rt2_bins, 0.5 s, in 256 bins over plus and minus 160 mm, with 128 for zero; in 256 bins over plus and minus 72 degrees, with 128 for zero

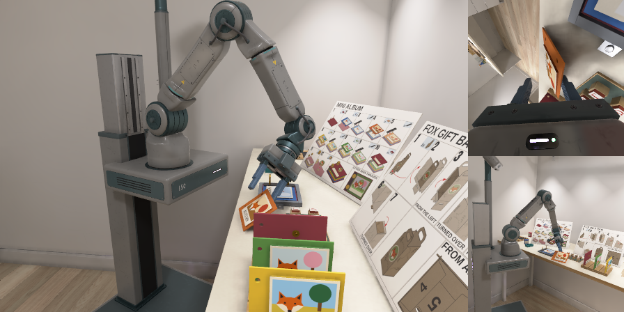R 465 -90 72, -16 -74 -65, 62 44 -65, 56. Base. Camera 791 -773 370, -50 83 -26, 86 52 0

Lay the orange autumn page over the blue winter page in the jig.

0 134 137 118 128 127 128 0 128 128 128
